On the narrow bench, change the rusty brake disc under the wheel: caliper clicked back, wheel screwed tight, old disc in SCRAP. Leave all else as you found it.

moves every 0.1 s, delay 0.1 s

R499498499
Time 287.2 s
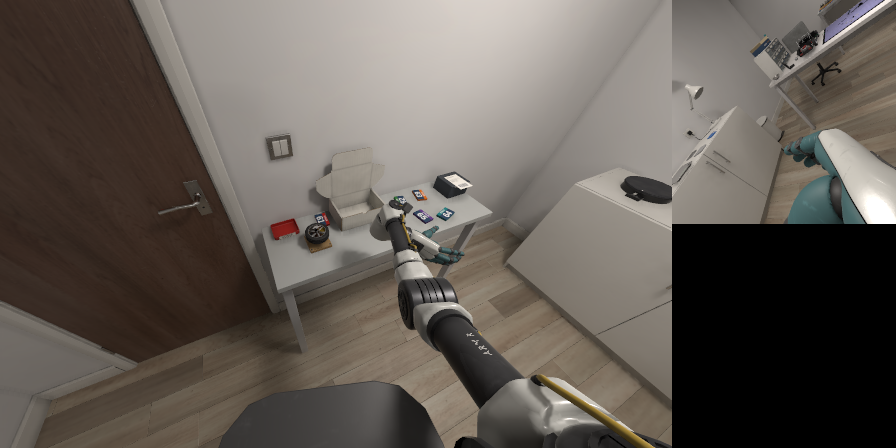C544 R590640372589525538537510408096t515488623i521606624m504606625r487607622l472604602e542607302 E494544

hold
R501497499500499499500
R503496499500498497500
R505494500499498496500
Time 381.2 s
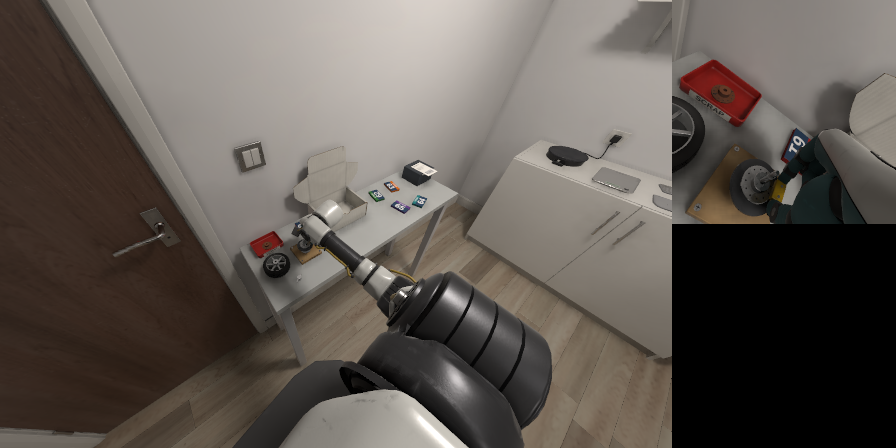C545 R474663391500600500440500580007t515532624i515564625m507545563r490543556l478542551e537624308 E452545

hold
R500499499
hold
hold
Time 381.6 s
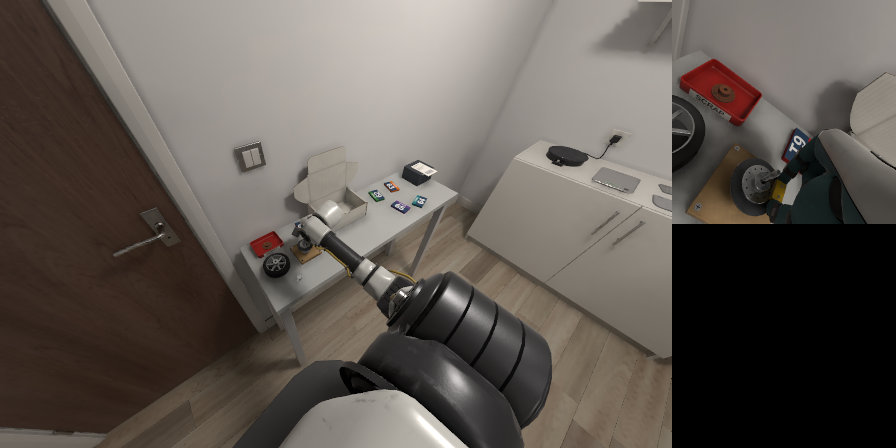C545 R474663391500600500440500580007t515532624i515564625m507545563r490543556l478542551e537624308 E452545

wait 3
Rt501507498i501493498
Rt500501500i500499500
Rt500498500i500502500
Rt500496500i500504500
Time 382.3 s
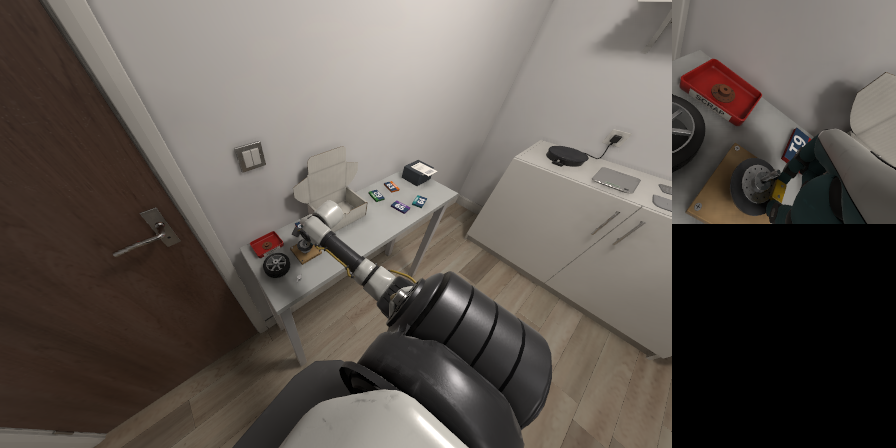C545 R474663391500600500440500580009t515531625i515565625m507545563r490543556l478542551e537624308 E452545

Rt500493500i500505500m500500502r500499501l500499501
Rm500499506r500499502
Rt500497500i500501500r500498506l500499504
Rm500500506r500499504
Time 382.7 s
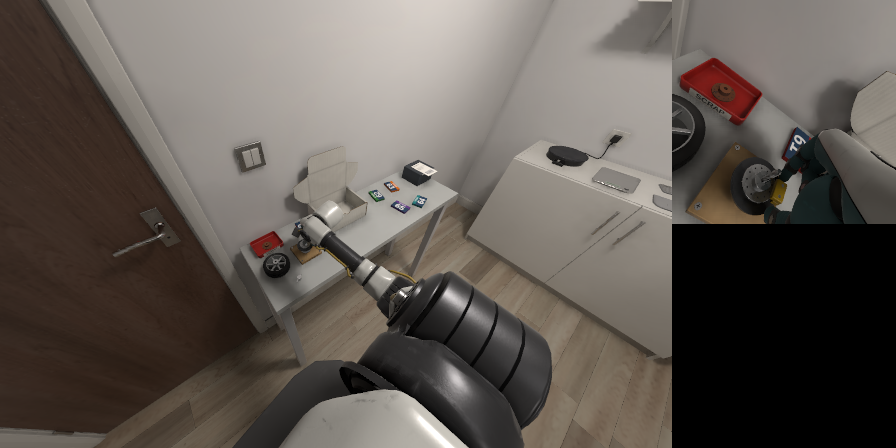C545 R474663390500600500440500580017t515524624i515570625m507544568r490542558l478540552e537624308 E452545

R499495499m499500505l501499506
R499490499m499500505r500498503
R501486498m500500502r500498504l501499504
R505486495m500500502l500500502
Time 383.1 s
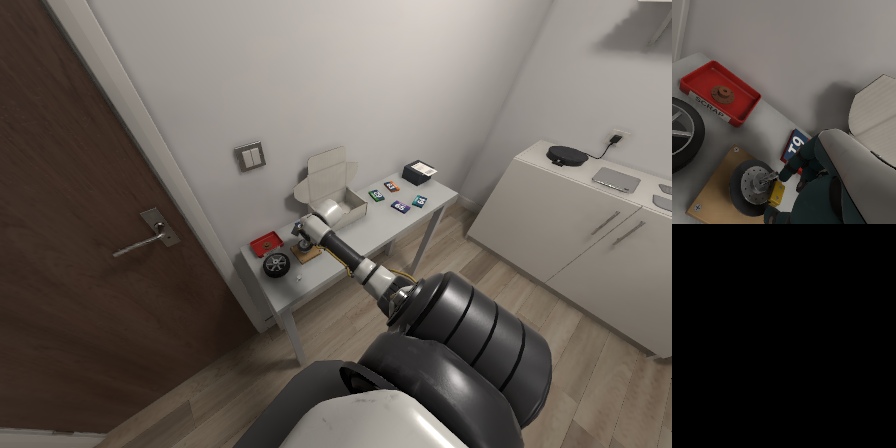C545 R474661390500600500441500580017t515524624i515570625m506543573r490540562l479539558e537624308 E452545

R507491491r500500502
R508496488r500501501
R507500490r500501501
R504504494
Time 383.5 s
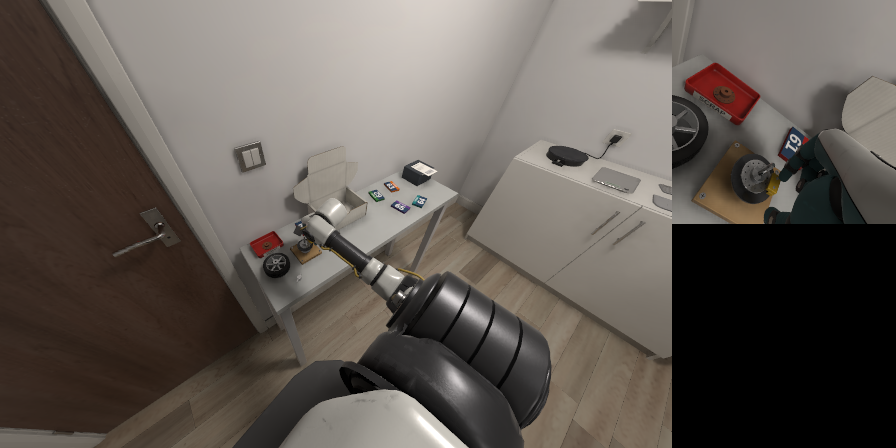C545 R477659387500600500441500580017t515524624i515570625m506543574r490540565l478539559e544623307 E452545

R501507497
R499509499
R500511499
R500514498
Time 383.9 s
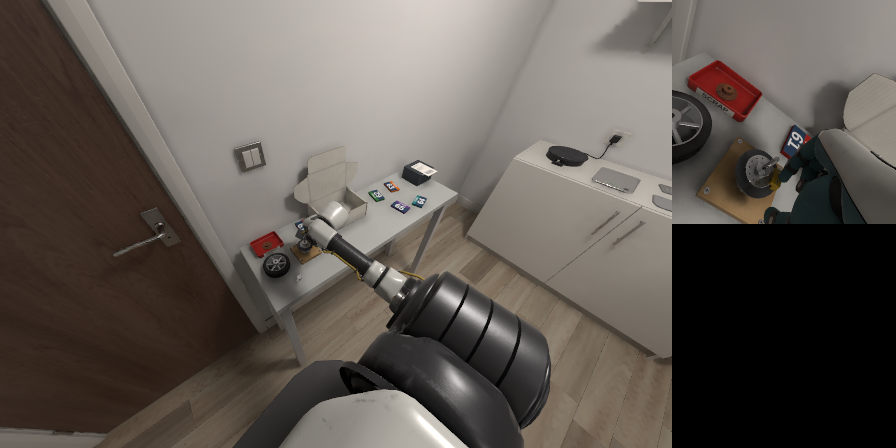C545 R477660387499600502440498580016t515524624i515568625m506543574r490540566l478539559e544623307 E452545

R501517498
Ri500503501
Ri500504502
hold
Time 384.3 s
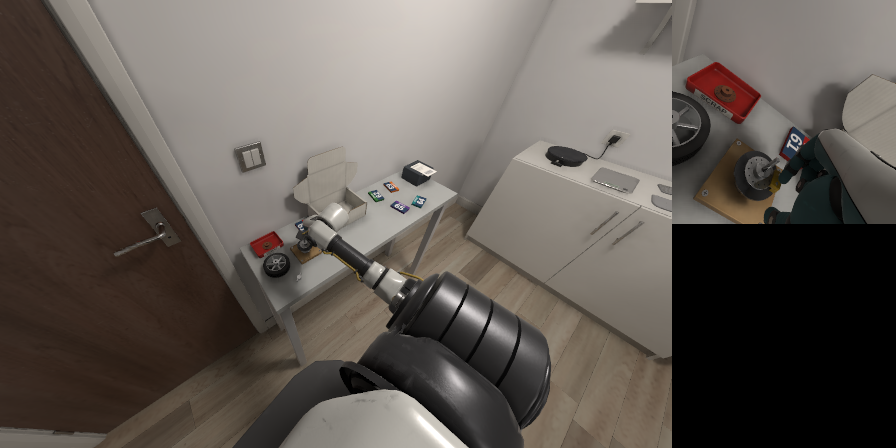C545 R477660389498600504440496580015t515524624i515566624m506543574r490540566l478539559e543623307 E452545

Ri500505502
R502515496496500497500i500506502
R502509496i500507503
R502500496i499508503
R499491497
R495483497
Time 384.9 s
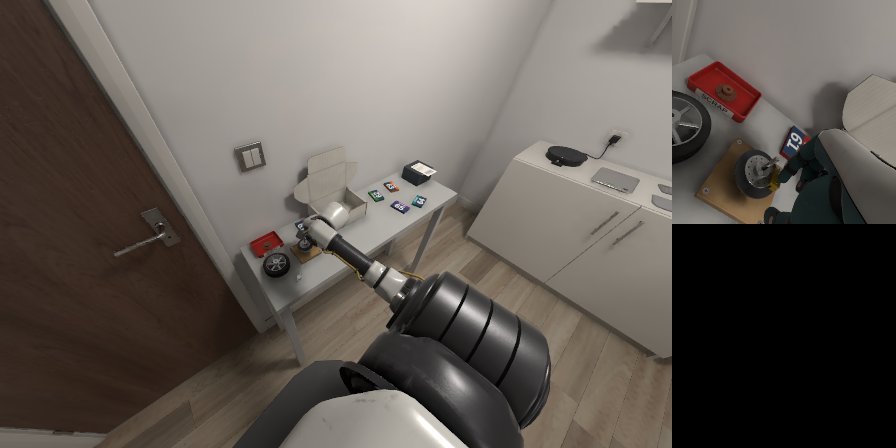C545 R478659387499600501440499580017t515524624i515570627m506543574r490540566l478539559e545623307 E452545

R487474493i500500499
R480470488i500497499
R469477481i500496499
R459488477
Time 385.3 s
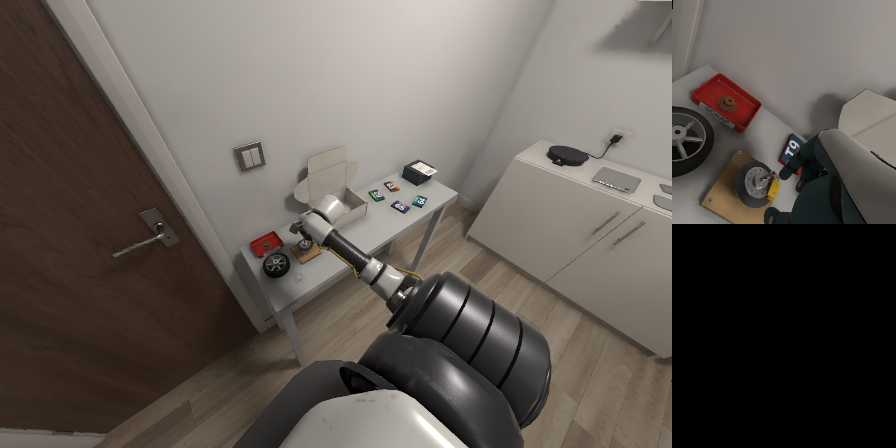C545 R472650383500600500440500580018t515524624i515571626m506543574r490540566l478539559e537624307 E452545

R453503474
R453511474
R458515476500499500500
R465513480
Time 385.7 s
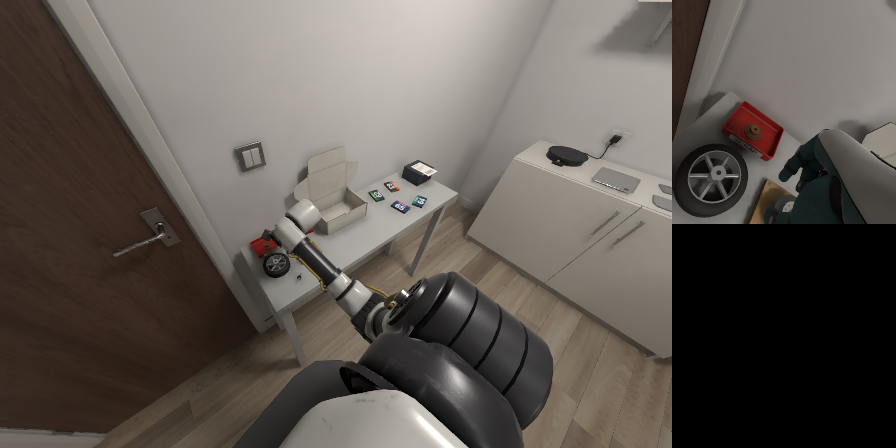C545 R457651375500600500440500580017t515524624i515570626m506543574r490540566l478539559e519630298 E452545

R475510485
R483506489
R492502494
hold
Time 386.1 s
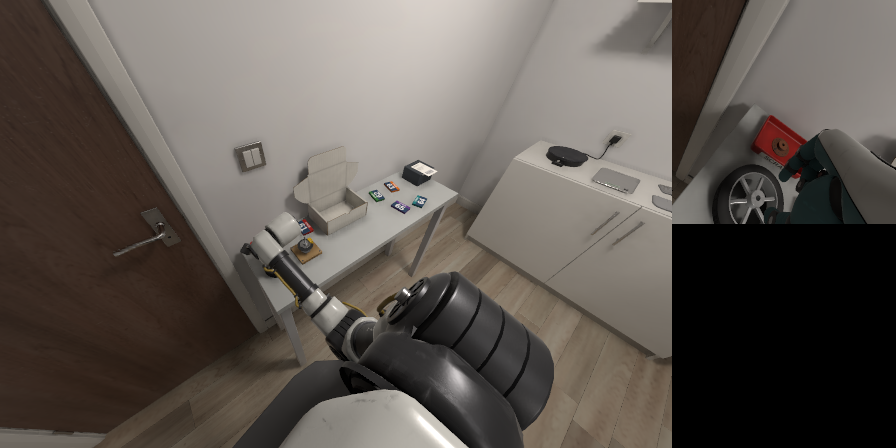C545 R446656369500600500440500580017t515524624i515570626m506543574r490540566l478539559e508631290 E452545

hold
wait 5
Rt500499500i500501500
Rt500493501i501508501m500500508
Rt500481502i503520502m499509529
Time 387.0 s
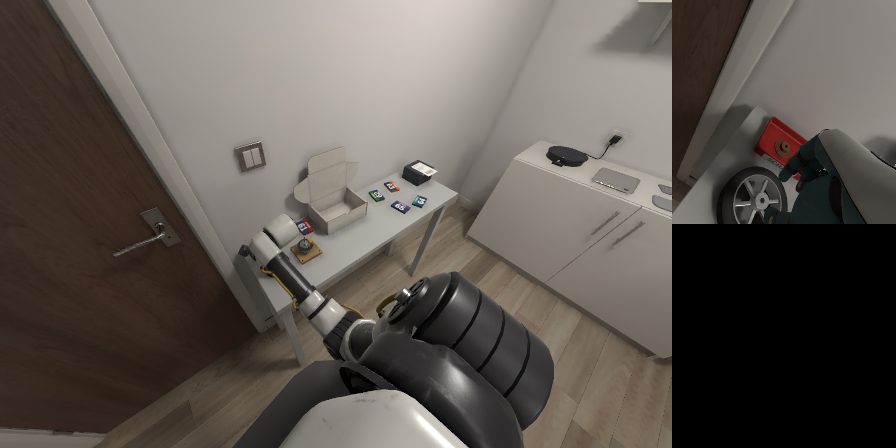C545 R445656368500600500440500580017t515524624i515570626m506543574r490540566l478539559e507631290 E452545

Rt500471500i506529500m498535546
Rt500471497i506523497m498560539
Ri506516497m501546521
Rm502527503
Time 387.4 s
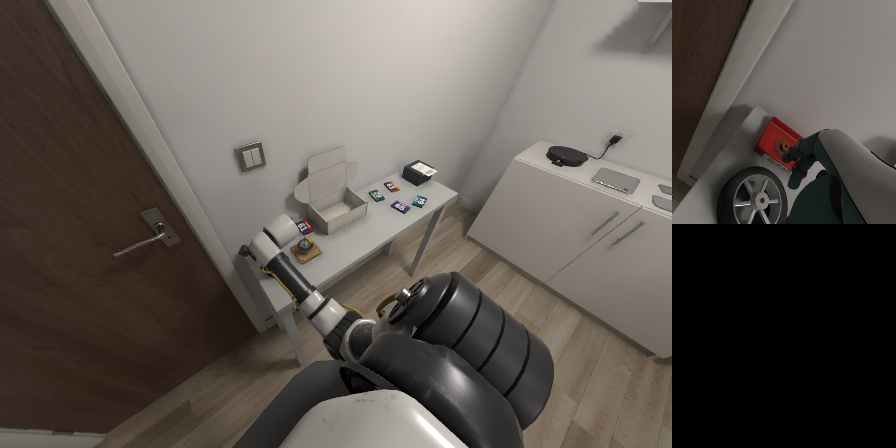C545 R445656368500600500440500580086t515493624i521600626m504588625r490540566l478539559e507631290 E452545

Rm502511499
hold
hold
hold
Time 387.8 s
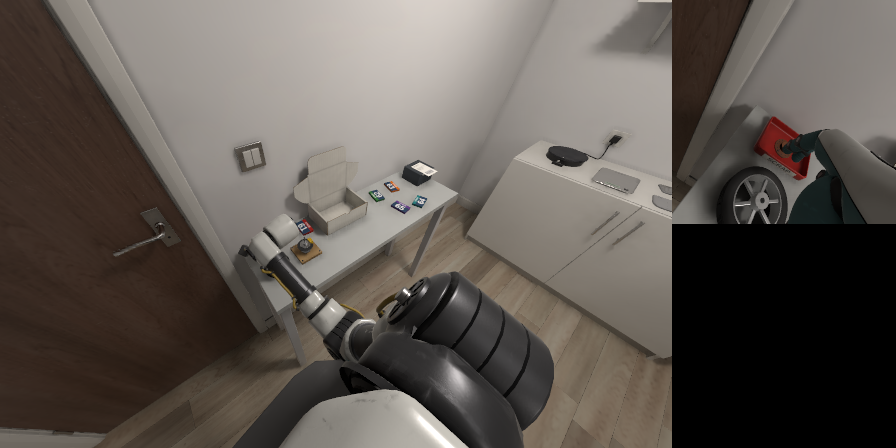C545 R445656368500600500440500580096t515488623i524606624m506605625r490540566l478539559e507631290 E452545

R501500499t500510501i500492501m500494500
R501501499t500517501i500484501m500488500
R500503499t500516501i500485501m500488500
R500505499t500513500i500488500m500488500
R500508499t500514500i500488500m500488500
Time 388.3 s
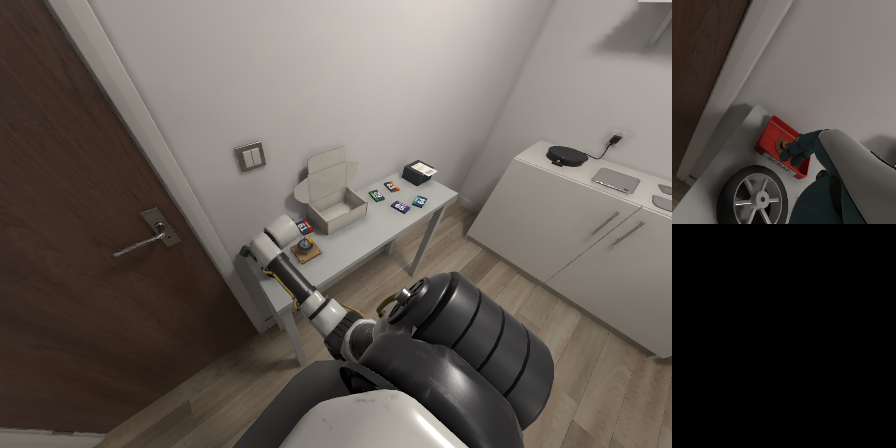C545 R445657368500600500440500580075t515503624i524591625m506595625r490540566l478539559e507631290 E452545

R500509499t500514500i500488500m500488500
R500509499t500512500i500488500m500488500
R500509499t500508500i500495500m500488500
R500510499t500502500i500494500m500490500
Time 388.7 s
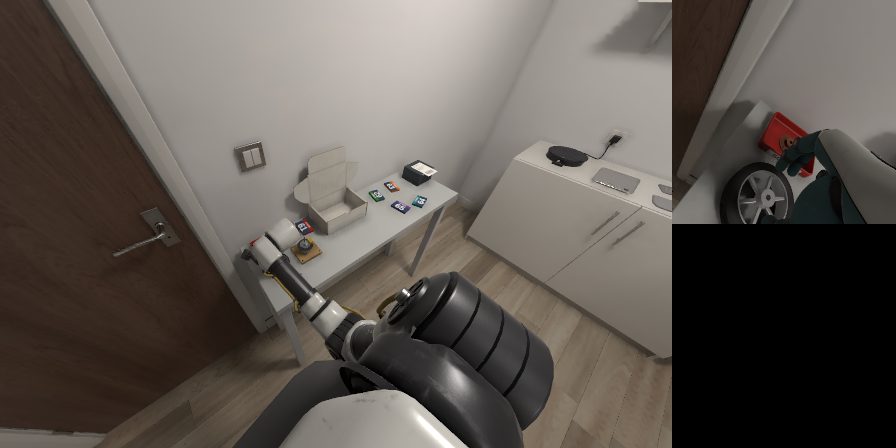C545 R445662368500600500440500580042t515520624i524575626m506578625r490540566l478539559e508632289 E452545

R500509499t500502500m500495500
R500508499t500501500i500498500m500499500
R500506499t501509498i499495499m500497499r500500499l501500499
R500504499t500502500i500498500m500498500r499500500l501500500
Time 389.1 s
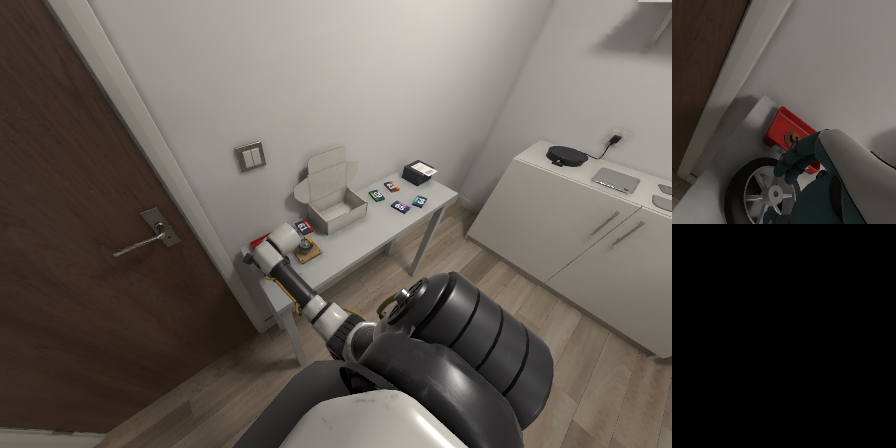C545 R445666369500600500440500580033t515523624i524571625m506571625r490540566l478539559e509632288 E452545

R500503498t501508499i499495499m500495499r500501498l500500499
Rt500496501i500502500m500501500r500500501l500500501
R500499499
hold
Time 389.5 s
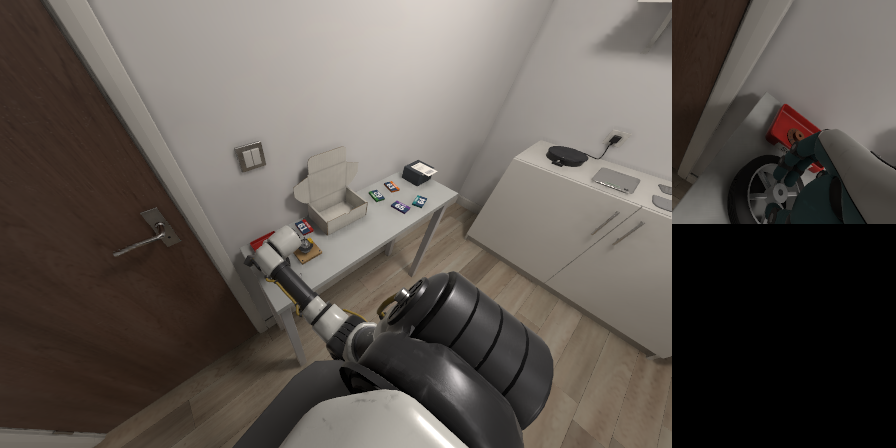C545 R445668368500600500440500580024t516528624i523567625m506568624r490540565l479539559e509632288 E452545

hold
hold
Rt500505500i500496500m500496500
hold
Rt500505500i500496500m500496500
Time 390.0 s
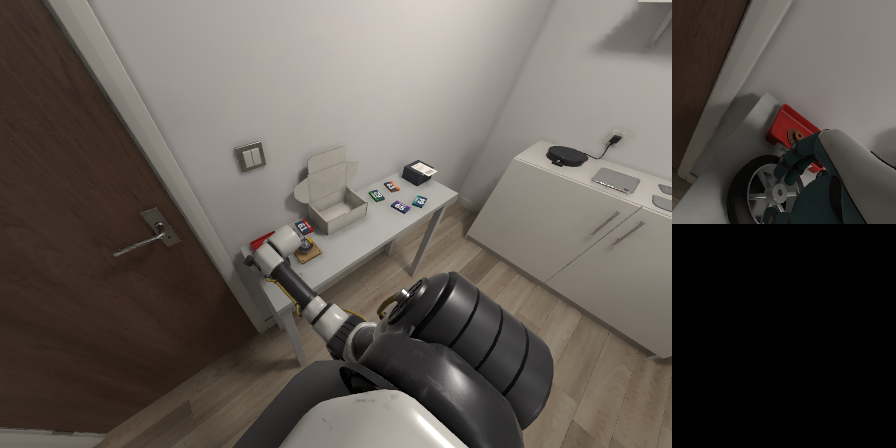C545 R445668369500600500440500580026t515527624i523567625m506567625r490540566l479539560e509632288 E452545

Rt500504500i500496500m500496500
Rt500504500i500496500m500496500
Rt500504500i500496500m500496500
Rt499504500i500496500m500496500
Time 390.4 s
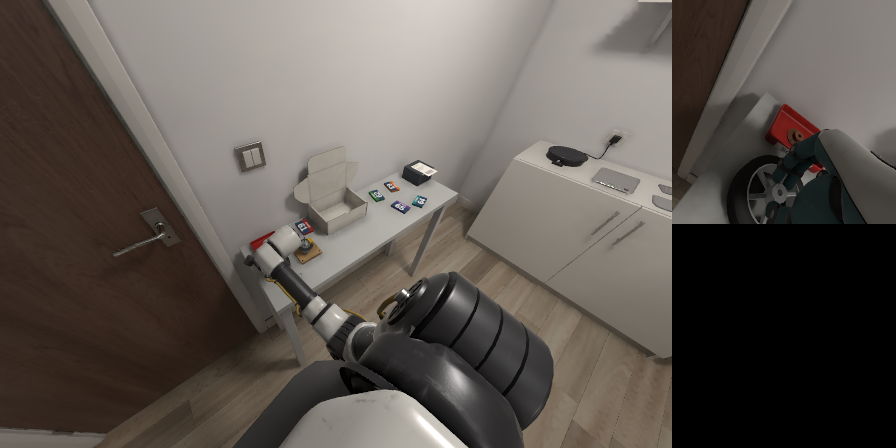C545 R445667369500600500440500580018t516530624i523563625m506563625r490540566l479539560e509632288 E452545

Rt499499500i500496500m500496500
Ri500501500m500498500
Rt501509498i499497499m500498499r500500499l500500499
Rt502519495i499494498m500495498r500500497l500500497
Rl501500497
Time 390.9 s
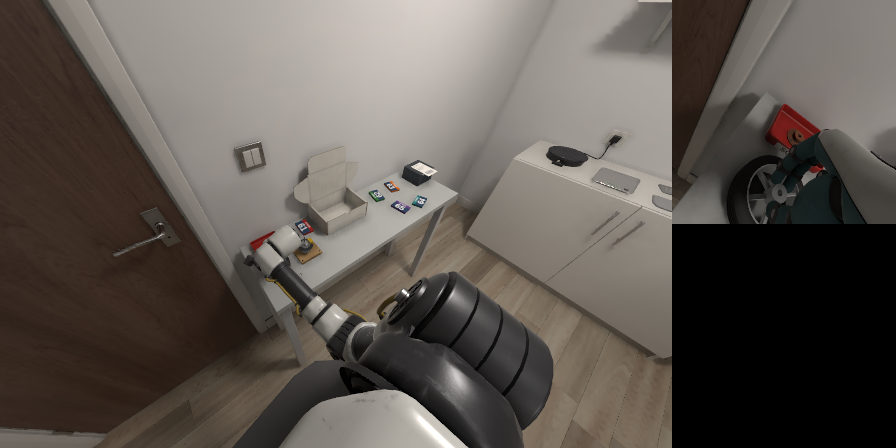C545 R445667369500600500440500580014t515532624i523561625m506561625r490540565l479539559e509632288 E452545

R500494499t501515495i499492497m500493497r500500497
R501485500i499491497r500500497l501501498
R504475503500500499500t501515495l500500498
R509468506500499498500t501516494i498491497m499492496r500500497l500500498
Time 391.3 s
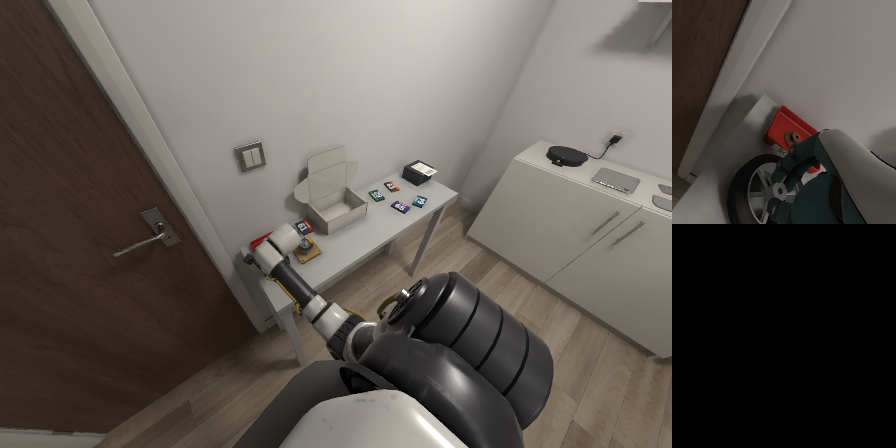C545 R446663369500600500440500580012t515534624i524561625m507561625r490540561l479540556e509632289 E452545

R514464511500499498500t502518494i498490497m499491496r500500497l500500498
R518463516500499497500t502519493i498489497l500501498
R523465519t502520493m500490496r500501498l500501498
R529469520i497489496l500501498
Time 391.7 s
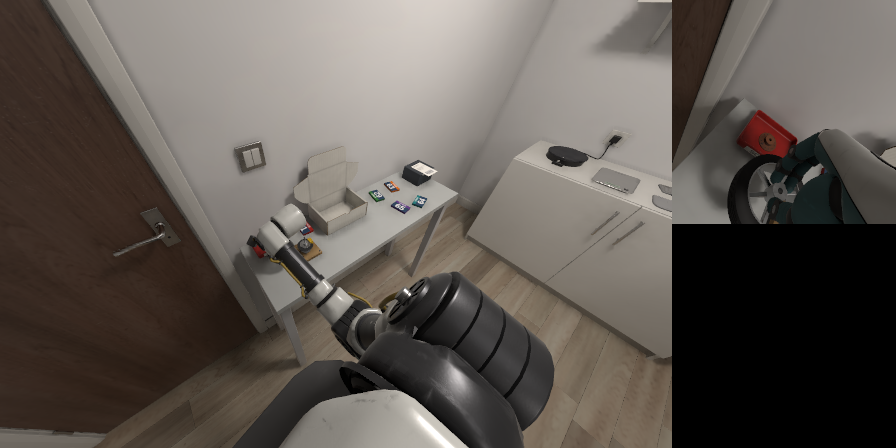C545 R453650375504600500439503579011t515534624i525561625m506560625r490540558l479541553e513629299 E452545

R533473522500500501500r500501498l500501498
R536479523500501502500
R532490520500501503500
R523503514m500491496r499502499
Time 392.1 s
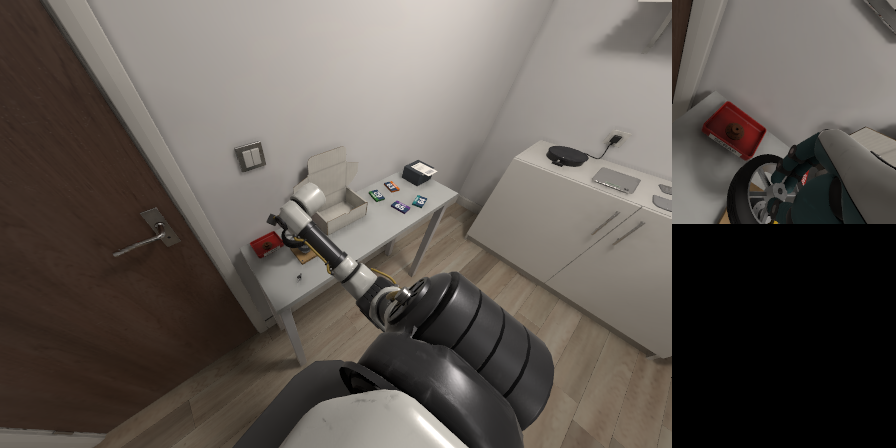C545 R465642383502600500439502579011t515534624i524561625m506560625r491541556l478541551e525625308 E452545

R513512507500501502500
R504514502
R500509500501500500500
R499504499
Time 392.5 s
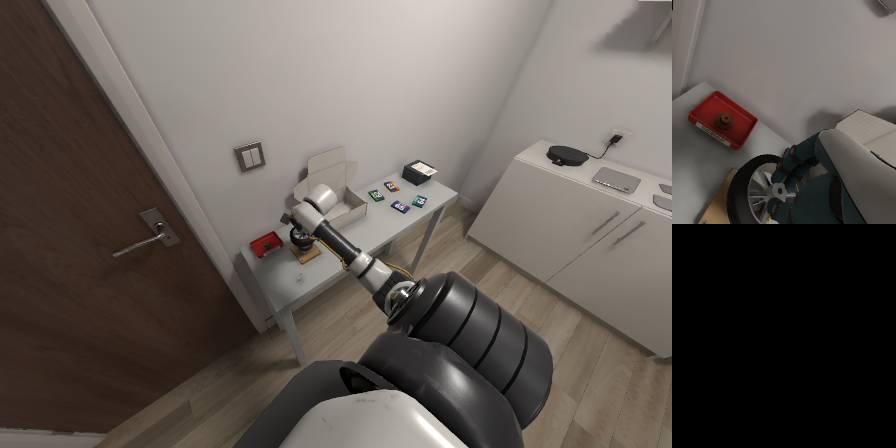C545 R469647387500600500440500580011t515534624i524561625m506560625r490543556l478542551e535622310 E452545

R500500499
hold
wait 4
R499497498
hold
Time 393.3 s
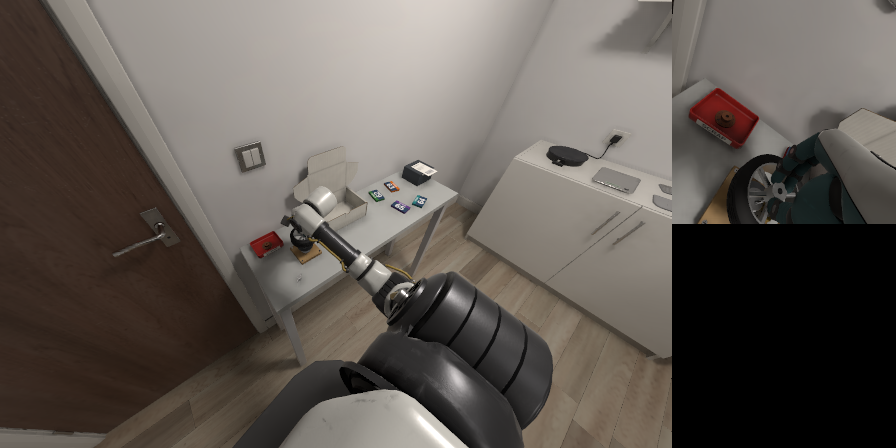C545 R469648387500600500440500580011t515534624i524561625m506560625r490543556l478542551e535623310 E452545

hold
hold
R500498499501500500500
R501498498503500500500
R501500498504500500500
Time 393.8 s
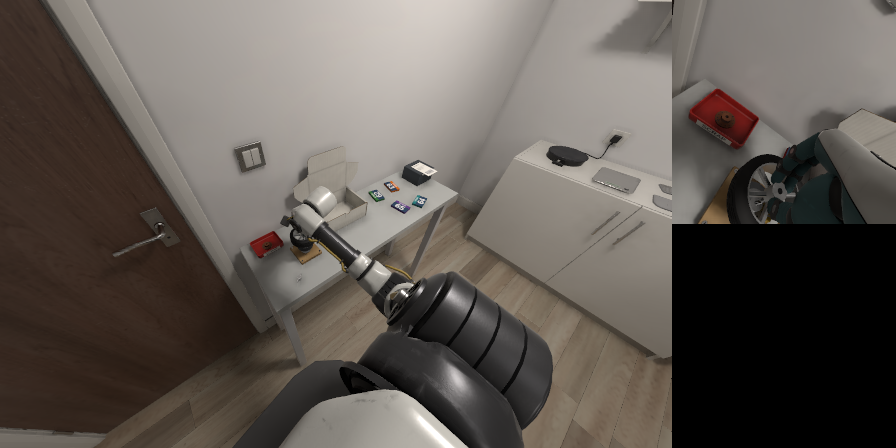C545 R469648387500600502440499580011t515534624i524561625m506560625r490543556l478542551e535623309 E452545

R501501498
R500502499
R500503499
R500504499
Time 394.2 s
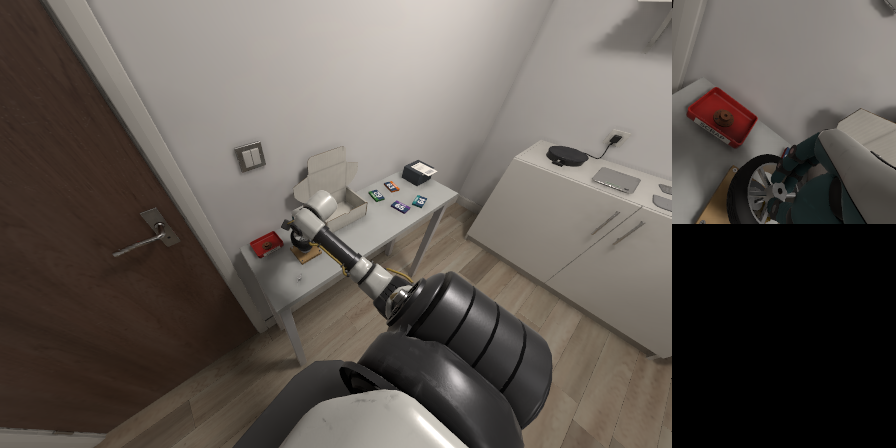C545 R470649387500600504440497580011t515534624i524561625m506560625r490543556l478542551e535624308 E452545

R500504498
R500503498
R500503499
R500503499
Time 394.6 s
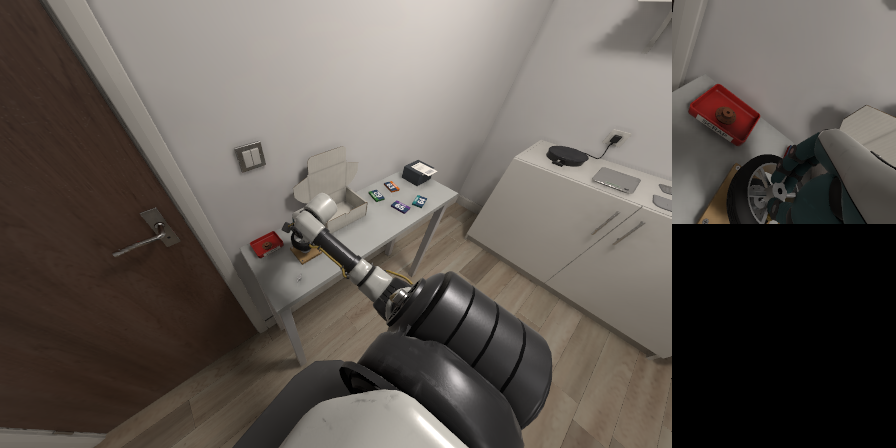C545 R470652387500600504440497580011t515534624i524561625m506560625r490543556l478542551e535625307 E452545

R500503499
R500503499
R500503499
R499503499
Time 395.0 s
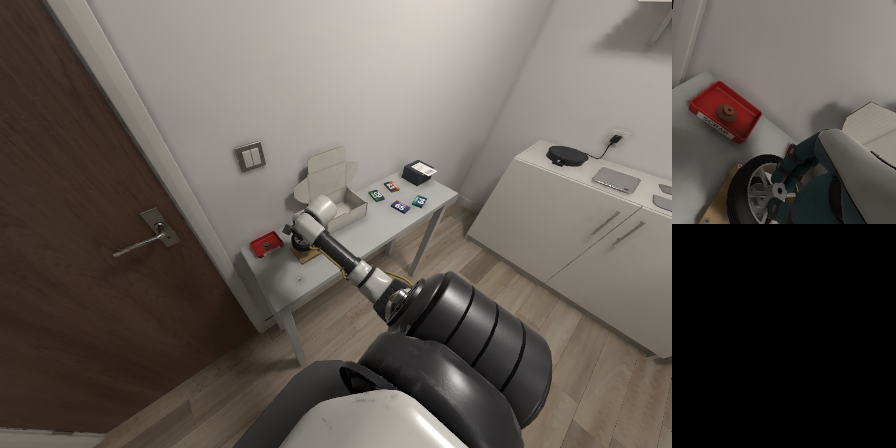C545 R470654387500600504440497580011t515534624i524561625m506560625r490543556l478542551e535625306 E452545

R499503499
R499503499
R500503499
R500504499
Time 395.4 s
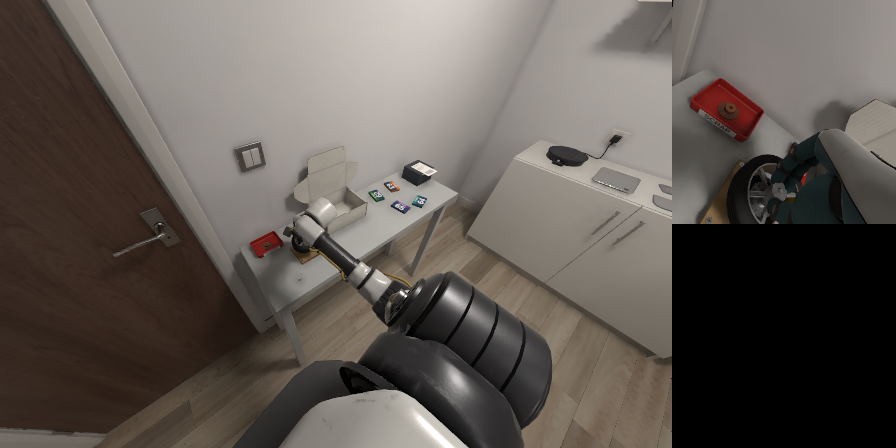C545 R470656387500600504440497580011t515534624i524561625m506560625r490543556l478542551e535625306 E452545

R500504499
R499502498
hold
hold
